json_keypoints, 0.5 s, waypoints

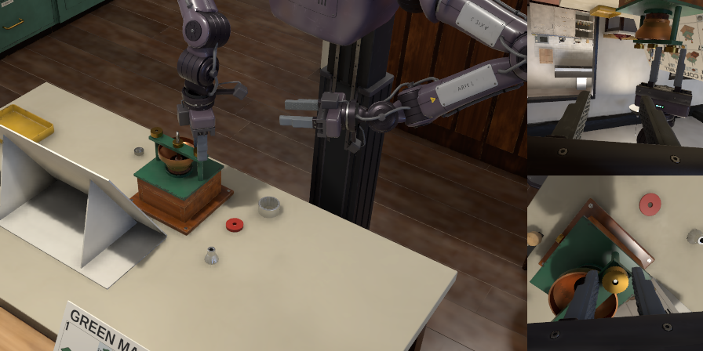R 460 -15 176, 0 0 -100, 58 81 0, 35. L 283 82 229, 48 -87 -12, 88 48 0, 53. Base. Camera 1402 937 1200, -60 -49 -63, -65 76 3
{"right": {"points": [460.0, -14.6, 296.5, 443.6, -37.3, 176.6, 475.8, 7.4, 176.4]}, "left": {"points": [225.5, 186.1, 243.3, 314.5, 99.0, 228.8, 250.8, 64.2, 228.7]}, "base": [0.0, 0.0, 0.000]}

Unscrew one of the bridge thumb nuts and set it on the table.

{"right": {"points": [460.7, -15.0, 296.4, 433.6, -10.5, 176.4, 487.9, -19.7, 176.5]}, "left": {"points": [226.1, 186.3, 243.6, 315.0, 99.3, 228.4, 251.4, 64.5, 228.7]}, "base": [-0.1, 0.1, 0.000]}
